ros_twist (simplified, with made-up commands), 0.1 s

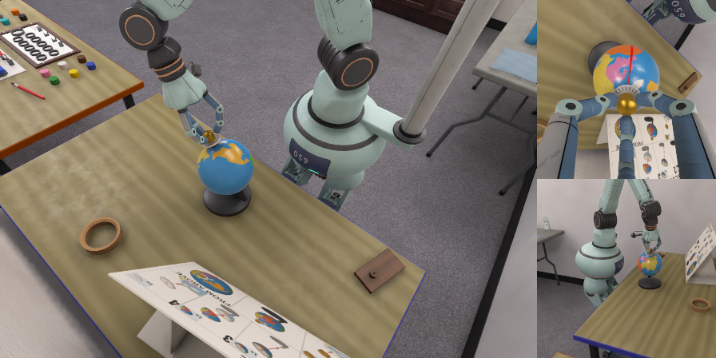R 323 -154 239, -13 38 -92, 3 93 38, 30, tips 0 -22 146, 20 12 146, -20 11 146. Base. Camera 662 270 741, -51 -35 -78, -63 78 6

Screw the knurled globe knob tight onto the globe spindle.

twist: {linear: {x: 0.000, y: 0.000, z: 0.000}, angular: {x: 0.19, y: -0.65, z: 1.57}}
gripper: {position: 0.025}
thumb: {thumb_x: 0.000, thumb_y: 0.000, thumb_z: 0.000}
index: {index_x: 0.000, index_y: 0.000, index_z: 0.000}
middle: {middle_x: 0.009, middle_y: -0.007, middle_z: 0.001}
cmd_vel: {linear: {x: 0.000, y: 0.000}, angular: {z: 0.00}}
